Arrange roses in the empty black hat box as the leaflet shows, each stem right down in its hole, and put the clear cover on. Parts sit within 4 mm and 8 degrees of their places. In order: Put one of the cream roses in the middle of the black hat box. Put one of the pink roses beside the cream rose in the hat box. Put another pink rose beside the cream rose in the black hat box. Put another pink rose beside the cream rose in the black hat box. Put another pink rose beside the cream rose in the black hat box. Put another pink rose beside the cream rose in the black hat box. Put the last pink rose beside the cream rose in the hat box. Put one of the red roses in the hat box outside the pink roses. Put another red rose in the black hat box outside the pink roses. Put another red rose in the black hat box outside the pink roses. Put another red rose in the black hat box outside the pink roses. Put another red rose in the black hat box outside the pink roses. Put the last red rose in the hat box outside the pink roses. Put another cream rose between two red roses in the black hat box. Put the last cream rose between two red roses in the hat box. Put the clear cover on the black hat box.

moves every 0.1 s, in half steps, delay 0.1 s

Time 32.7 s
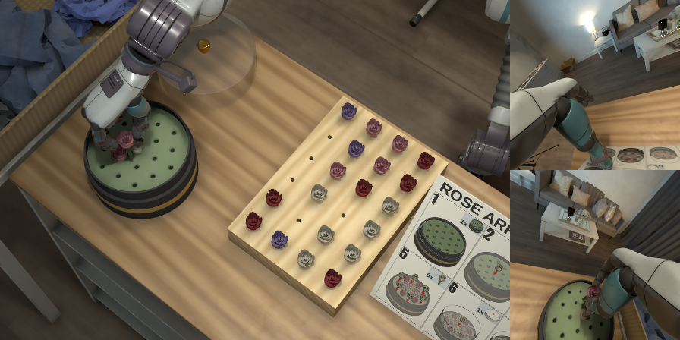C563 R437813426501600500412501453014t522533653i523581655m509555579e501795541 L600787324500600500530500595119t521513652i530370654m506370654e693809362

hold
R504514498
R508528497
R506540497
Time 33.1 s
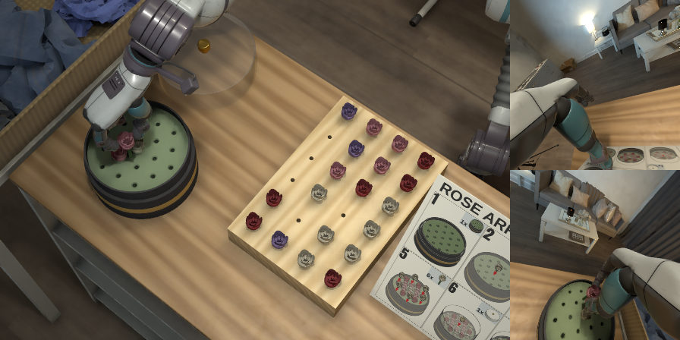C563 R438815426500600500412500453014t522533653i523581655m509555579e502796541 L600787324500600500530500595119t521513652i530370654m506370654e693809362

R502542498
R500550500
R500558500
R500556500
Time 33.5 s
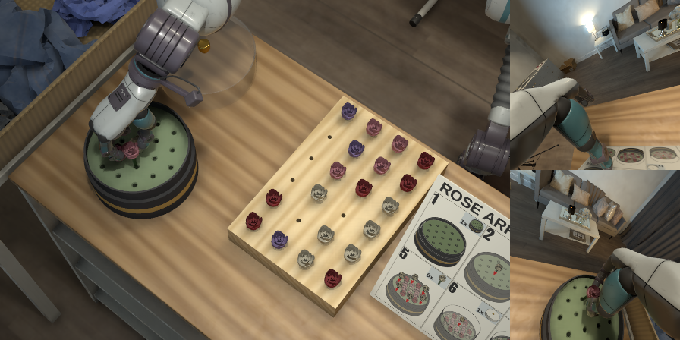C563 R438825426500600501412500453014t522533653i523581655m509555579e502799543 L600787324500600500530500595119t521513652i530370654m506370654e693809362

R498546500
R500526500
R500510500
hold
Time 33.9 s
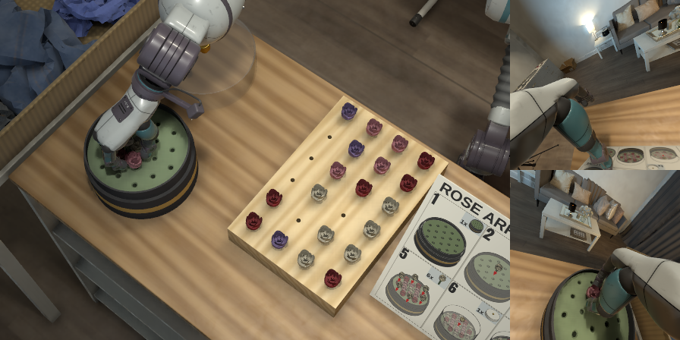C563 R438831426500600500412500453014t523533653i523581655m509555579e503800544 L600787324500600500530500595119t521513652i530370654m506370654e693809362

hold
Rt501505499i501494499
R500498500t499500500i500499500
Rt500499500i500501500
hold
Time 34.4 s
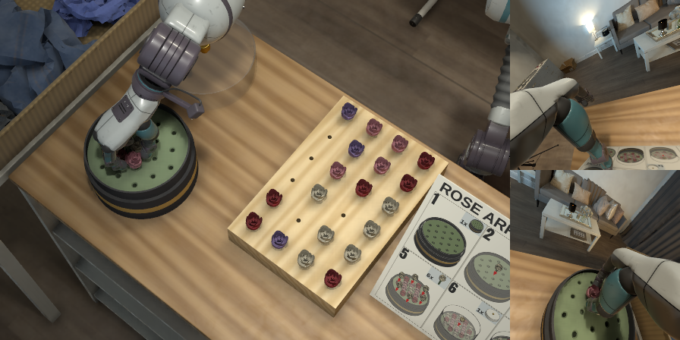C563 R438831426500600500412500453016t522532654i523582655m509555579e503800544 L600787324500600500530500595119t521513652i530370654m506370654e693809362

Rt500499500i500501500
Ri500501500
Rt500495500i499505500m500500501
R500498500t500493500i499508500m500499506
R500480500i499507500m500498509
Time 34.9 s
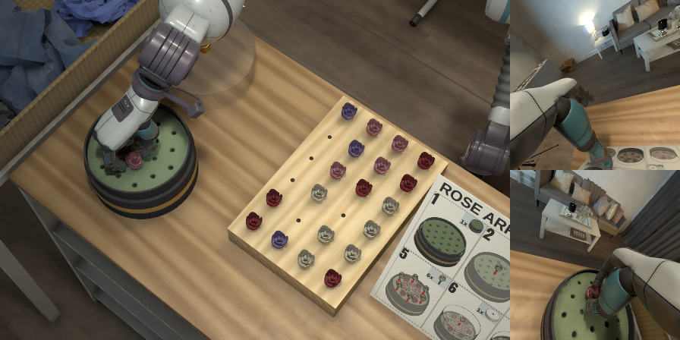C563 R438831426500600500412500453022t522528654i523586655m509555580e503800544 L600787324500600500530500595119t521513652i530370654m506370654e693809362

R504458500t499497500m500499509
R530448499500492500500m499500507
R564454497500484500500e505506516
R593474498502474500500e508516523
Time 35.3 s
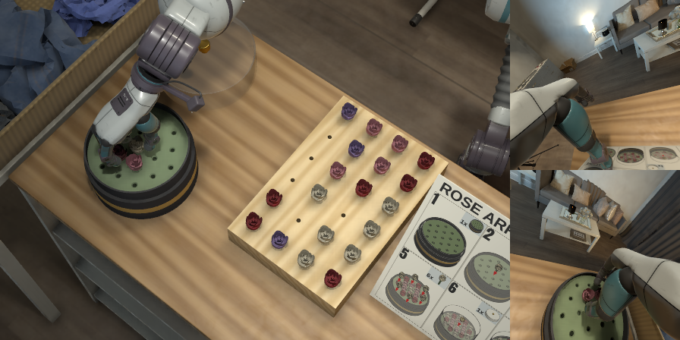C563 R442823426500600500414500450028t522524654i522591655m509554591e503800545 L600787324500600500530500595119t521513652i530370654m506370654e693809362

R606490499502470500500m500501501e511522531
R613502498500468500500e513532531
R613506498500468498500
R615506496500468498500m500500501
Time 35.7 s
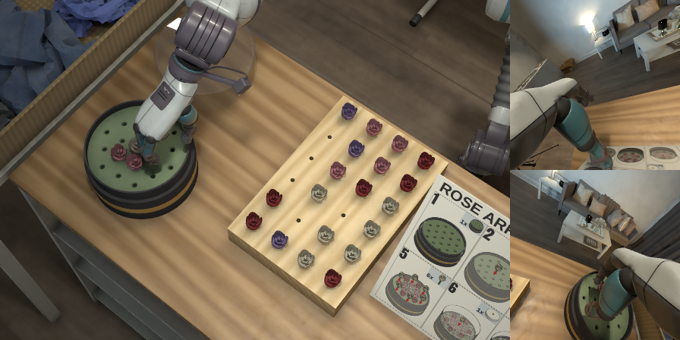C563 R463821426498600500425499434029t521524654i522592655m508554592e505806551 L600787324500600500530500595119t521513652i530370654m506370654e693809362

R615508498500466498500
R615510498500466498500
R613512498500466496500
R613516496500468496500e507512513
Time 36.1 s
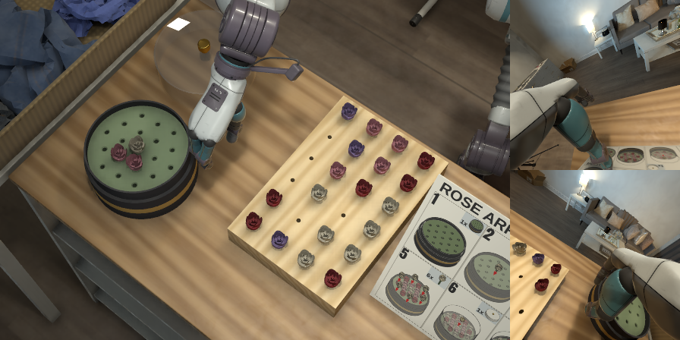C563 R485823425498600500442499419029t521524654i522592655m508554593e507811554 L600787324500600500530500595119t521513652i530370654m506370654e693809362

R611520495500468496500e507510515
R611522497500468498500e507508513
R613522498500466498500
R613524498500466498500
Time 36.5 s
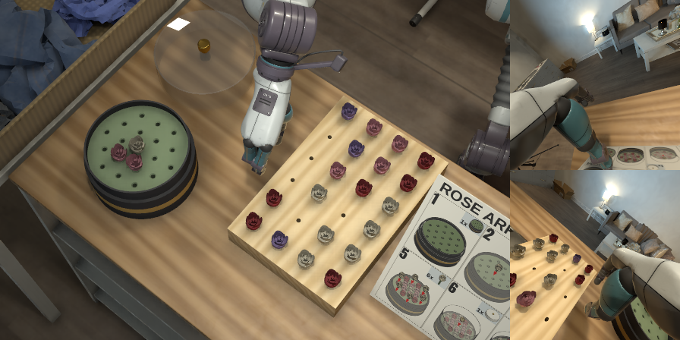C563 R507826425498600500461499408029t521524654i522592655m508554593e509813557 L600787324500600500530500595119t521513652i530370654m506370654e693809362

R611526497500468498500
R603526497500470498500
R591522498500474496500
R558516499500482496500
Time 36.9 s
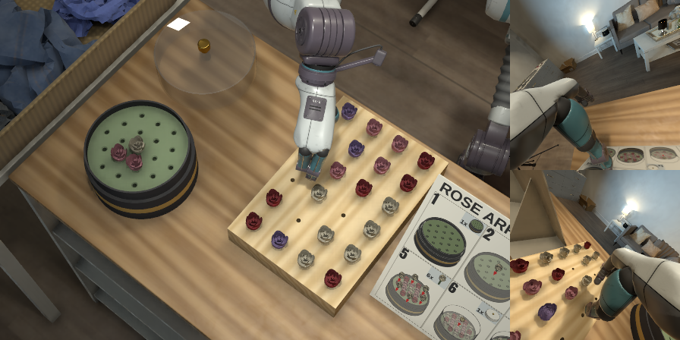C563 R528831425498600500481500402029t521524654i522592655m508554593e508814556 L600787324500600500530500595119t521513652i530370654m506370654e693809362

R524512500
R504510500500498498500
R498508500
hold
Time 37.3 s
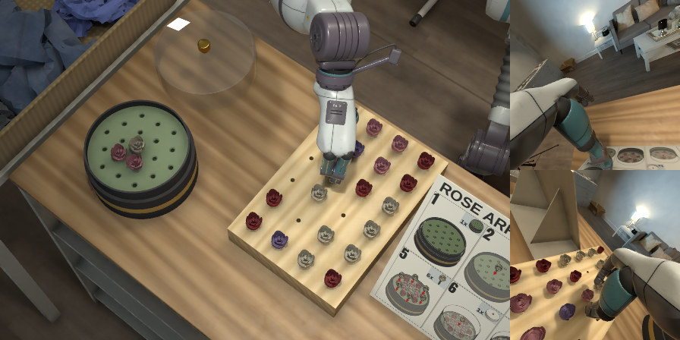C563 R533833425499600500487500401029t521524654i522592655m508554593e509814556 L600787324500600500530500595119t521513652i530370654m506370654e693809362

hold
hold
R500518500t500504500i500495500
R500532498t500506500i500493500
R502538500t500506500i501493500
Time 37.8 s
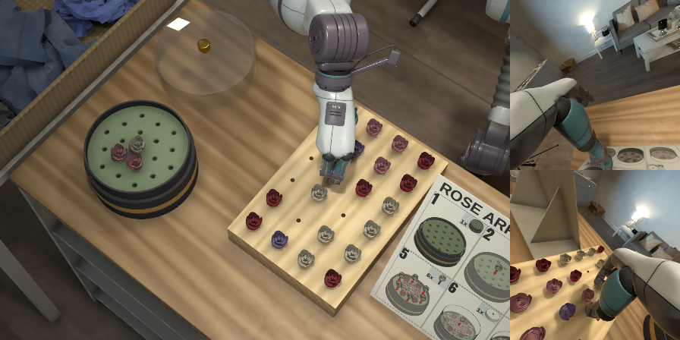C563 R533836425500600500487500401025t522526654i522589655m508554593e509815557 L600787324500600500530500595119t521513652i530370654m506370654e693809362

R500528500t500505500i501493500
R500516500t500505500i501493500
R500506500t500505500i501493500
R500502500t500501499i500497499
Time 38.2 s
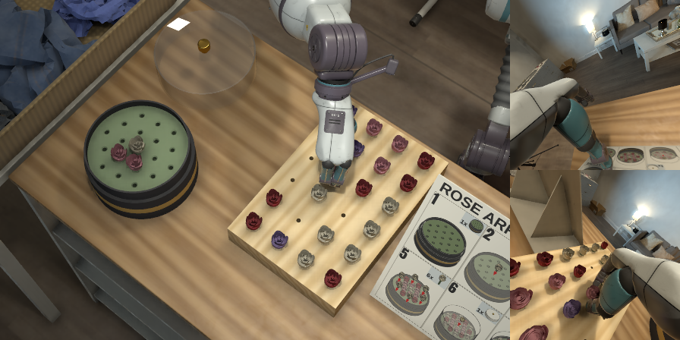C563 R533840425500600500487500401016t522532654i523582656m508554593e510816558 L600787324500600500530500595119t521513652i530370654m506370654e693809362

Rt500505499i500493498m500500499
Rt500509498i501489497m500499496
Rt501511498i502488497
Rm500500496
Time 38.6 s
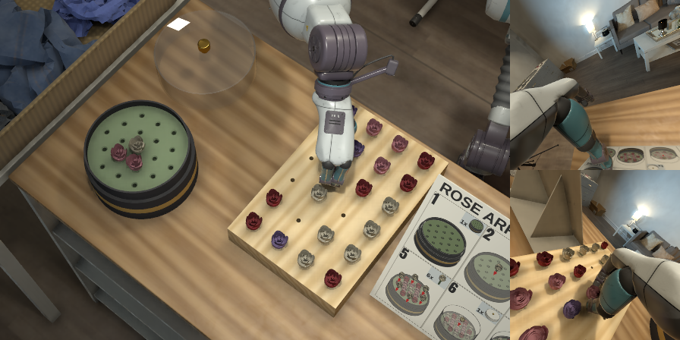C563 R533841424500600500487500401014t521533653i523580655m508554591e510816558 L600787324500600500530500595119t521513652i530370654m506370654e693809362

R500486500m500500496
R500462500m500500496
R500430500m500500496e487474483
R500406500
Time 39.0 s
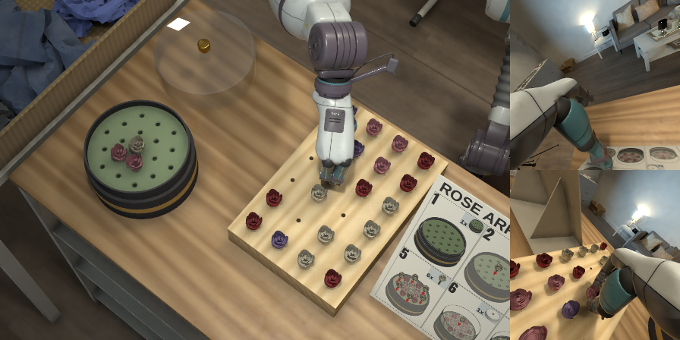C563 R533836425500600500487500401014t521533653i523580655m509554586e509814557 L600787324500600500530500595119t521513652i530370654m506370654e693809362

R484396501m500500496
R455400504502498500500
R423422506502496500500m500500497
R399448507500496500500m500501498
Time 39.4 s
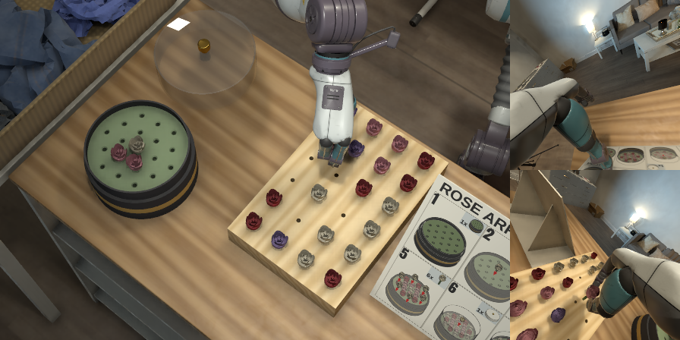C563 R528816425499600500488500401014t521533653i523580655m509554581e506809552 L600787324500600500530500595119t521513652i530370654m506370654e693809362

R387472508500496500500
R381488508m500502498
R381496508502496500500
R379500508e498490500
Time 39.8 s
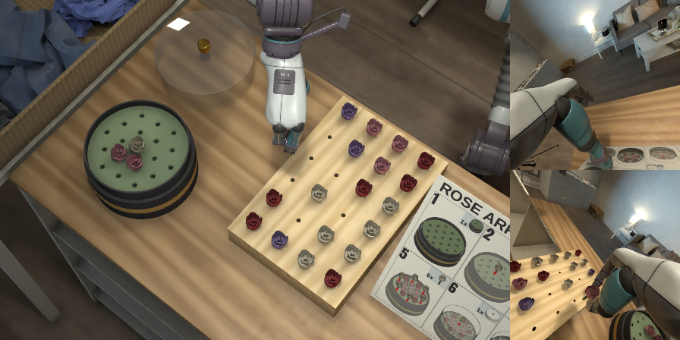C563 R506811426500600500490500400015t521533653i523580655m509556579e506810552 L600787324500600500530500595119t521513652i530370654m506370654e693809362

R379500508500496502500
R381502508
R381500508500498504500
R381502508500498502500
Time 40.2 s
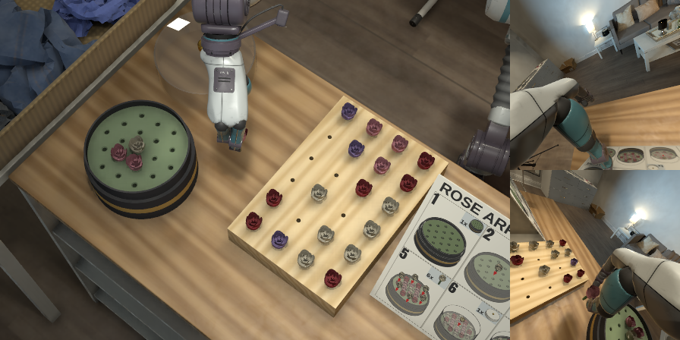C563 R482811428501600500493500400015t521533653i523580655m509556578e505807550 L600787324500600500530500595119t521513652i530370654m506370654e693809362

R381502508500496502500
R379500508
R389500507500498504500
R405500506
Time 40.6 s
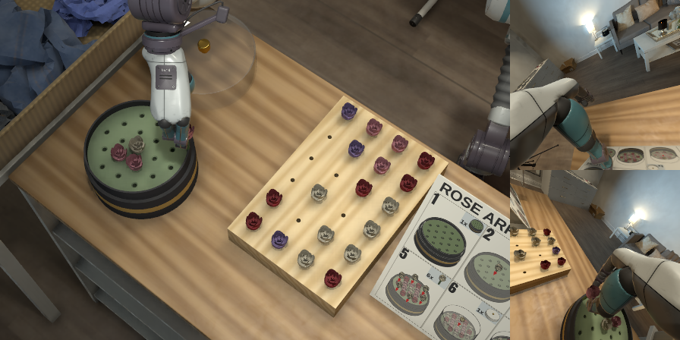C563 R458811429501600500496500400015t521533653i523580655m509556578e503801545 L600787324500600500530500595119t521513652i530370654m506370654e693809362

R435506505502498502500
R470512501
R492514499
hold
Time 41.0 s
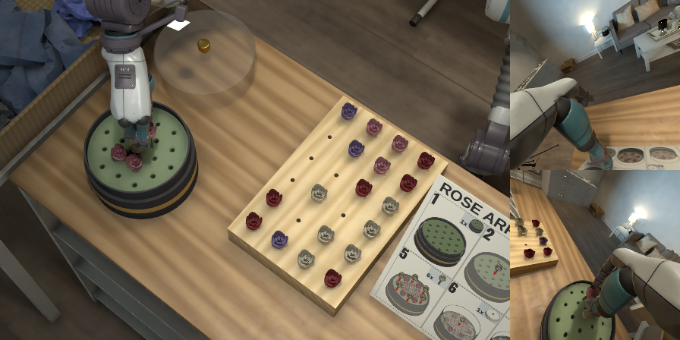C563 R447812430501600501497501400015t521533653i523580655m509556578e502798543 L600787324500600500530500595119t521513652i530370654m506370654e693809362

hold
R502500500500500502500
hold
hold
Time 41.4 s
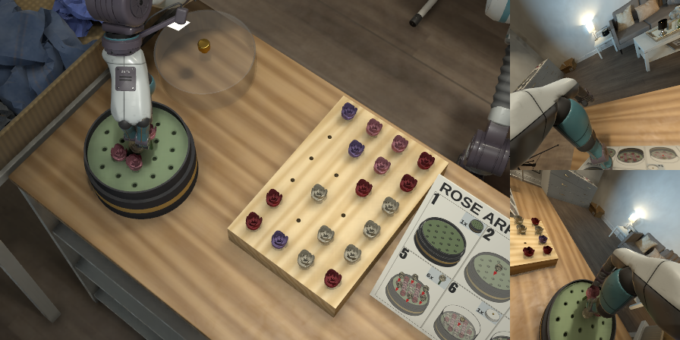C563 R447813430499600501497501400015t521533653i523580655m509556578e502798543 L600787324500600500530500595119t521513652i530370654m506370654e693809362

R500514502
R500526502
R498538502
R498540500
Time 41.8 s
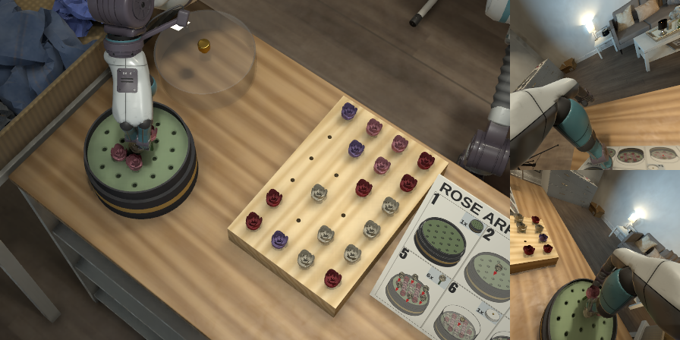C563 R447816430499600501497501400015t521533653i523580655m509556578e502800544 L600787324500600500530500595119t521513652i530370654m506370654e693809362

R500550500t502511497e505510514
R500558500
R500556500
R500546500
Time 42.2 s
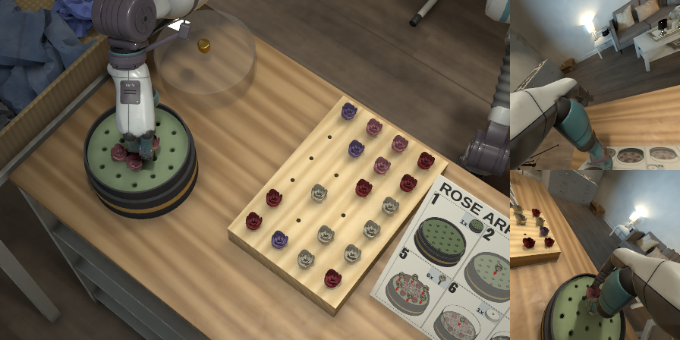C563 R447826430499600501497501400015t522533653i523580655m509556578e503802546 L600787324500600500530500595119t521513652i530370654m506370654e693809362

R500528502
R500512502
hold
hold
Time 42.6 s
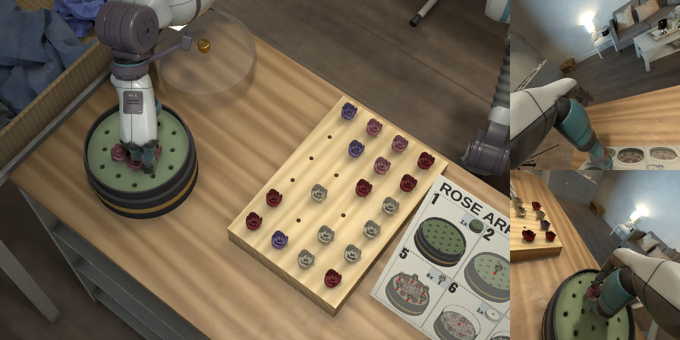C563 R447831430499600500497500400015t522533653i523581655m509556578e504803547 L600787324500600500530500595119t521513652i530370654m506370654e693809362

Rt501505499i501494499
R500498502t501500500i500499500
Rt500499500i500501500
Rt500499500
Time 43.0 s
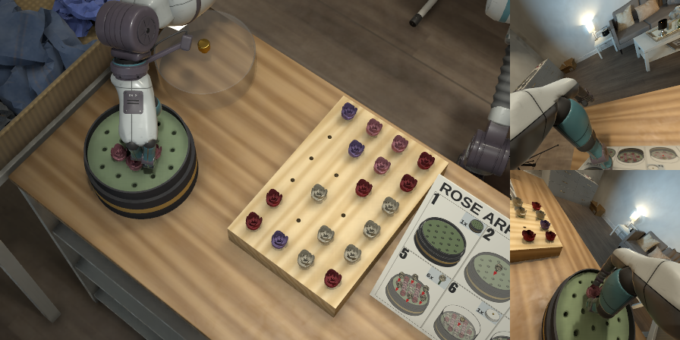C563 R447831430499600500497500400016t522533653i523582656m509556578e504803547 L600787324500600500530500595119t521513652i530370654m506370654e693809362

Rt500499500
Rt500498500i500500499
Rt500495500i499504499m500500501
R500496500t500492500i499510499m500499506
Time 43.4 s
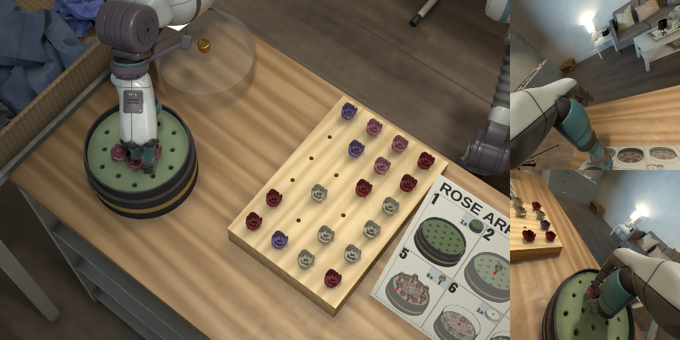C563 R447831430499600501497500400019t522531653i523584655m509556578e504803547 L600787324500600500530500595119t521513652i530370654m506370654e693809362

R500478500m500498509
R504458500t500497500i500504500m500498509
R532448505500496500500m500500507
R565456510500490500500i500499500m500500505
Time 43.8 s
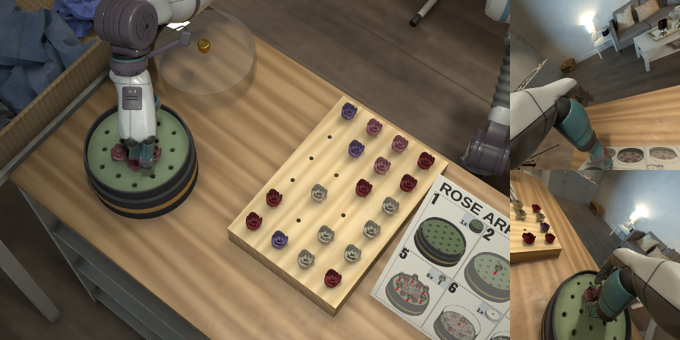C563 R447825430499600500497500400028t522524653i522592654m509554588e504803547 L600787324500600500530500595119t521513652i530370654m506370654e693809362

R593474516500484500500
R607492517500482498500m500500502
R611504517500480498500e517536534
R613506518500480498500
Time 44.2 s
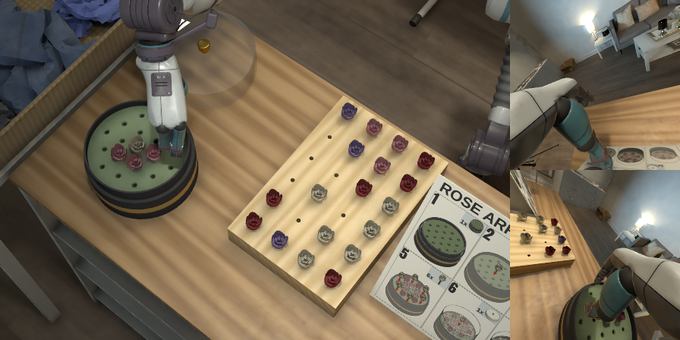C563 R466821433499600500507500400028t522524653i522592654m509554592e507811553 L600787324500600500530500595119t521513652i530370654m506370654e693809362

R613508518500480498500
R613508518500480498500
R613510518500478498500
R613512518502478496500
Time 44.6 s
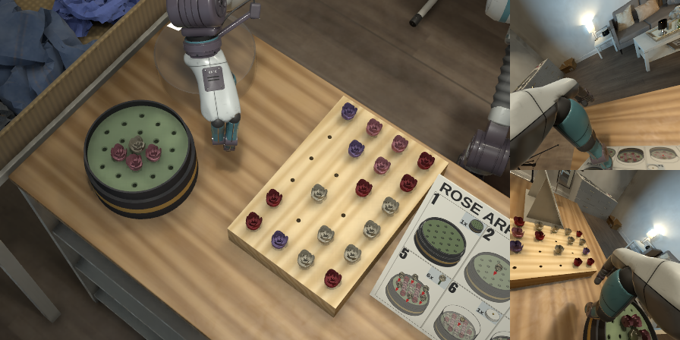C563 R487822437498600500520500402028t522524653i522592654m509554593e510818559 L600787324500600500530500595119t521513652i530370654m506370654e693809362

R613514518502478496500e516524523
R611514517500480496500e516520521
R613516518500480498500
R613518518500480498500
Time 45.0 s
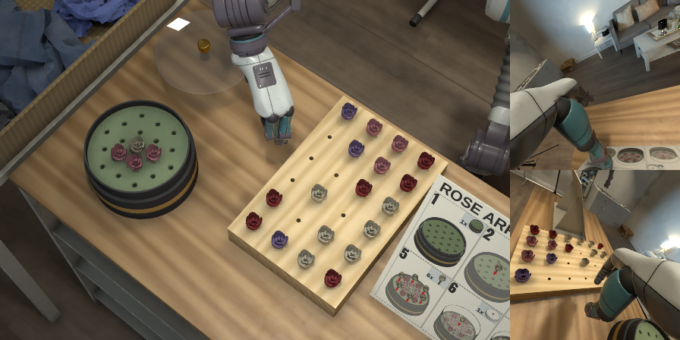C563 R510825441498600500534500406028t522524653i522592654m509554593e514823563 L600787324500600500530500595119t521513652i530370654m506370654e693809362

R613518518500480498500
R613518518500480496500
R611518517500478496500
R611518517502478498500e505506510
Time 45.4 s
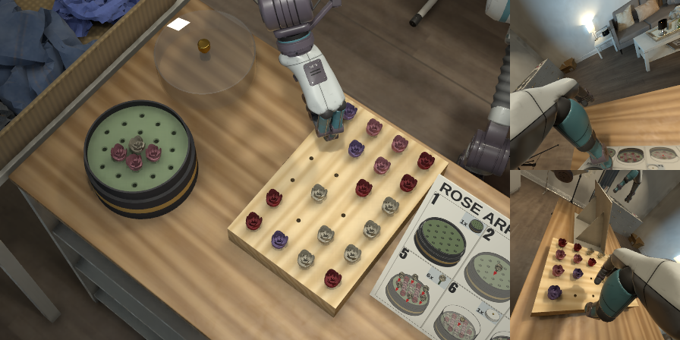C563 R532828444498600499546500411028t522524653i522592654m509554593e516827565 L600787324500600500530500595119t521513652i530370654m506370654e693809362

R603516517502480498500e502500504
R593514516500484498500e504502504
R559512509500490496500e503506506
R526510504
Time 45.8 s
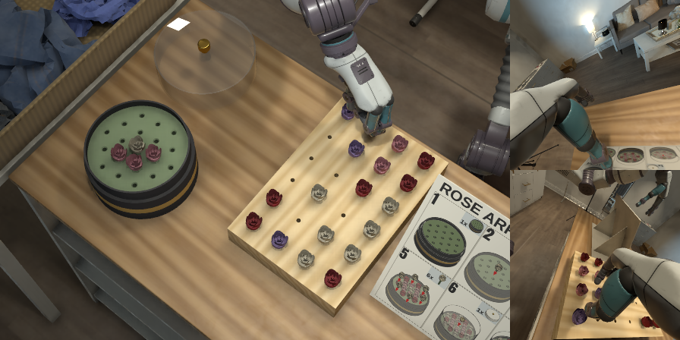C563 R551831448498600500557501418028t522524653i522592654m509554593e517828566 L600787324500600500530500595119t521513652i530370654m506370654e693809362

R504510500500498498500
R500508500
hold
hold
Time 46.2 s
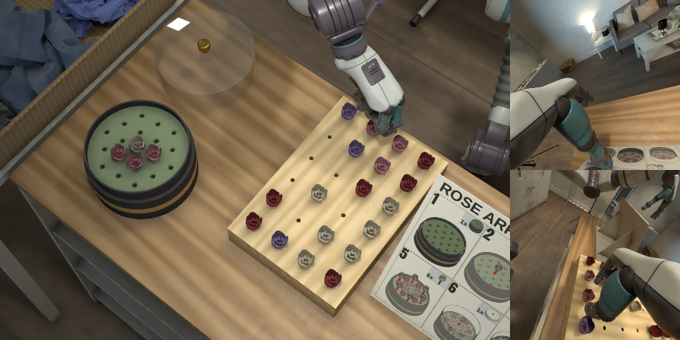C563 R552833448499600500558500418028t522524653i522592654m509554593e517828566 L600787324500600500530500595119t521513652i530370654m506370654e693809362

hold
R500518500t500503500i500498500
R500536500t500504500i500496500
R500540500t499504500
R500530500t499504500i500496500
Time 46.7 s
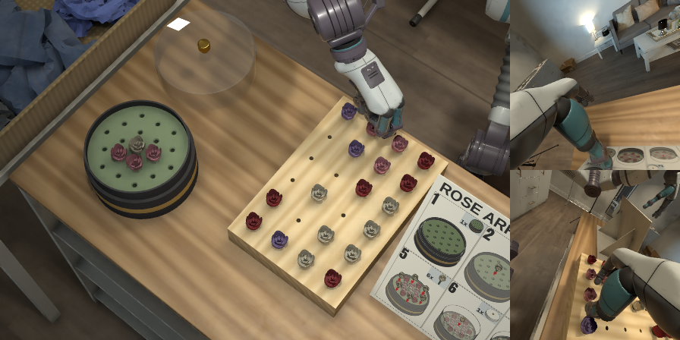C563 R552837448499600500558500418024t522527653i522589654m509554593e519830568 L600787324500600500530500595119t521513652i530370654m506370654e693809362

R500516500t500503500i501496500
R500508500t500503500
Rt500503500i500496500
Rt500503500
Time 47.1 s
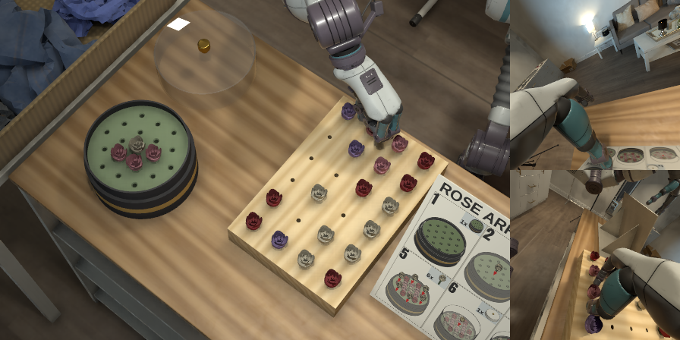C563 R552841448499600500558500418018t521531653i523585654m509554593e520831569 L600787324500600500530500595119t521513652i530370654m506370654e693809362

Rt500504500i500497500
Rt500504500i500499500
Rt500501500
R500486500t501504499i501494499m500500498
